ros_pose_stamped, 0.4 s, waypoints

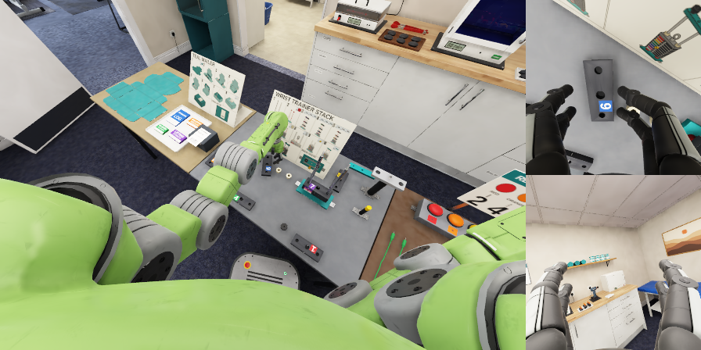R 423 -742 652, 40 -84 37, -84 -50 -21, 126, tips 18 -74 147, 18 74 147, -18 74 147, -18 -74 147. L 626 66 57, -1 1 -100, 6 -100 -1, 63, tips 18 13 147, 18 -66 147, -18 -66 147, -18 13 147. Base. Camera 100 11 803, 49 10 -87, 19 -98 0
right_pose: {position: {x: 0.4225, y: -0.7420, z: 0.6517}, orientation: {x: 0.439, y: -0.353, z: 0.746, w: 0.357}}
right_gripper: {position: 0.1261}
right_thumb: {thumb_x: 0.0184, thumb_y: -0.0739, thumb_z: 0.1466}
right_index: {index_x: 0.0184, index_y: 0.0738, index_z: 0.1467}
right_middle: {middle_x: -0.0184, middle_y: 0.0738, middle_z: 0.1467}
right_ring: {ring_x: -0.0184, ring_y: -0.0738, ring_z: 0.1467}
left_pose: {position: {x: 0.6265, y: 0.0660, z: 0.0571}, orientation: {x: -1.000, y: -0.031, z: 0.004, w: 0.006}}
left_gripper: {position: 0.0627}
left_thumb: {thumb_x: 0.0182, thumb_y: 0.0129, thumb_z: 0.1467}
left_index: {index_x: 0.0184, index_y: -0.0658, index_z: 0.1465}
left_middle: {middle_x: -0.0184, middle_y: -0.0660, middle_z: 0.1467}
left_ring: {ring_x: -0.0184, ring_y: 0.0128, ring_z: 0.1469}
base: {forward: 0.0000, left: 0.0000, turn_left: 0.000}

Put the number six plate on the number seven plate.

right_pose: {position: {x: 0.4220, y: -0.7420, z: 0.6519}, orientation: {x: 0.438, y: -0.353, z: 0.746, w: 0.357}}
right_thumb: {thumb_x: 0.0184, thumb_y: -0.0738, thumb_z: 0.1467}
right_index: {index_x: 0.0184, index_y: 0.0736, index_z: 0.1467}
right_middle: {middle_x: -0.0184, middle_y: 0.0736, middle_z: 0.1467}
right_ring: {ring_x: -0.0184, ring_y: -0.0736, ring_z: 0.1467}
left_pose: {position: {x: 0.6258, y: 0.0654, z: 0.0144}, orientation: {x: -0.999, y: -0.053, z: 0.000, w: 0.003}}
left_gripper: {position: 0.0619}
left_thumb: {thumb_x: 0.0182, thumb_y: 0.0136, thumb_z: 0.1467}
left_index: {index_x: 0.0184, index_y: -0.0654, index_z: 0.1463}
left_middle: {middle_x: -0.0184, middle_y: -0.0651, middle_z: 0.1470}
left_ring: {ring_x: -0.0184, ring_y: 0.0129, ring_z: 0.1469}
base: {forward: 0.0001, left: 0.0000, turn_left: 0.000}
